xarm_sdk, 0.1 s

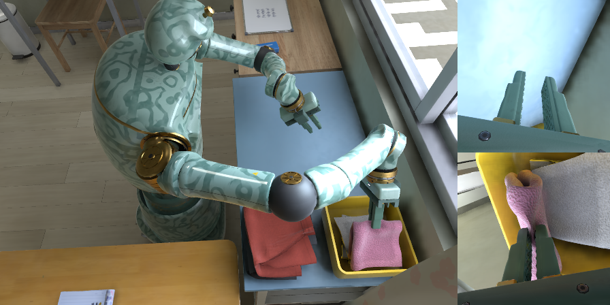R 627 -336 918, 0 -60 -80, -1 80 -60, 7. L 533 -5 890, 57 -10 -82, 82 5 56, 20. Base. Camera 303 -620 1695, -5 55 -83, 100 -1 -6
right.set_servo_cartesian([627.5, -336.4, 918.5, -143.5, -0.4, -179.3])
right.set_gripper_position(53)
left.set_servo_cartesian([533.2, -5.1, 890.3, 145.4, 6.2, 89.2])
left.set_gripper_position(153)
base.move(0.0, 0.0, 0.0)

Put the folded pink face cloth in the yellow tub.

right.set_servo_cartesian([627.6, -321.9, 912.2, -147.5, -0.3, -179.3])
right.set_gripper_position(35)
left.set_servo_cartesian([533.2, -5.2, 890.2, 145.4, 6.2, 89.2])
